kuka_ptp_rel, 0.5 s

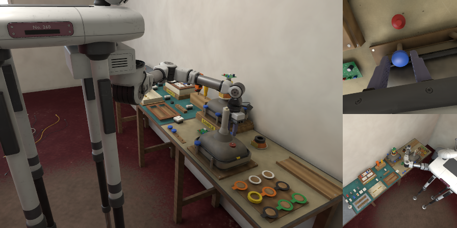R joints -45 88 97 101 92 83 124, 743 -53 865, -2 -1 -100, 0 -100 1, 38. Torso joints 668. Base. Camera -27 -864 1470, 42 80 -43, 89 -46 2

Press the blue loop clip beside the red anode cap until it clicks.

PTP_REL {A1 0.01, A2 -0.08, A3 0.11, A4 -0.04, A5 0.09, A6 -0.09, A7 0.01}
GRIP(17.0)
